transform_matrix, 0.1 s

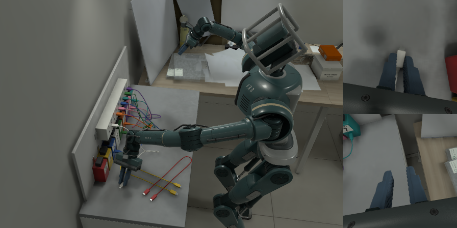R 461 -408 260, 57 -1 -82, 0 -100 1, 22. L 625 340 17, 18 55 -82, 95 -31 0, 12. Base. Camera 318 1189 1175, 9 -75 -65, -99 -13 2
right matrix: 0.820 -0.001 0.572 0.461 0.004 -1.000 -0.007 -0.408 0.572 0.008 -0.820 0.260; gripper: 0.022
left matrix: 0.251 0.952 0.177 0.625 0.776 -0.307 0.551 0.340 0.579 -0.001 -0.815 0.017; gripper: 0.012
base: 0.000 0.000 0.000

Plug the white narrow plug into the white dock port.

right matrix: 0.820 -0.001 0.572 0.461 0.004 -1.000 -0.007 -0.409 0.572 0.008 -0.820 0.260
left matrix: 0.250 0.952 0.176 0.624 0.776 -0.306 0.551 0.340 0.578 -0.001 -0.816 0.025; gripper: 0.000
